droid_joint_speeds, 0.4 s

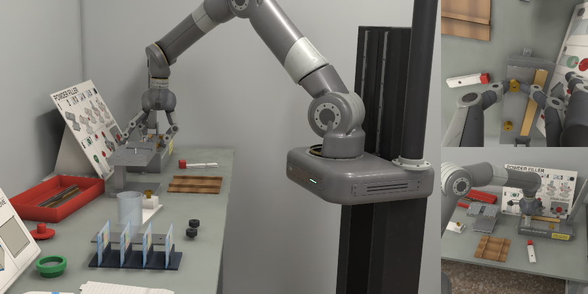R joints 51 37 -8 85 -10 66 -63, 410 -523 97, 5 -2 -100, 95 -30 6, 18, tips 0 -22 175, 30 106 170, 0 20 177, -30 107 170. Torso joints 691. Base. Camera 819 1273 493, -32 -92 -22, -94 33 2

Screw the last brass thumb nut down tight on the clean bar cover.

[0.00, -0.01, 0.00, 0.00, -0.01, 0.01, 0.08, 0.86, 0.000, -0.034, 0.011, 0.000, 0.016, -0.010, 0.000, 0.046, 0.016, 0.000, 0.016, -0.009, 0.000, 0.000, 0.000, 0.000]
